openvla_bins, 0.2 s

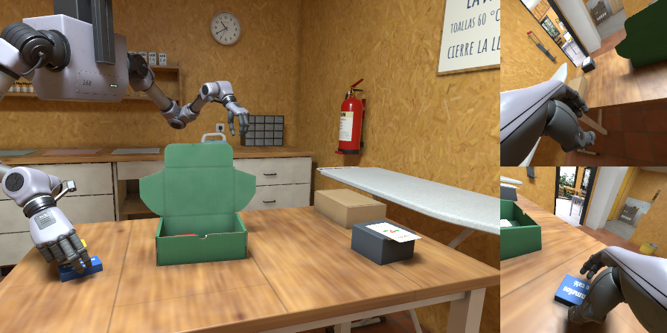R -401 219 719, 28 90 34, 63 9 -77, 62, tips 15 8 124, 24 85 125, 5 85 126, -11 40 66, -27 37 60. L -55 -147 1330, 2 99 14, -72 -8 68, 35, tips 15 -22 124, 23 -72 125, 5 -72 125, -11 -40 66, -27 -38 59. Base. Camera 380, 2 -98 -17

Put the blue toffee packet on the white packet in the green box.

128 136 129 128 129 128 144 128 130 128 128 124 128 128 125 128 128 128 128 128 128 128 128 128 128 128 128 128 93 128 128 128 128 128 128 128 128 128 128 128 128 128 128 128 128 128 128
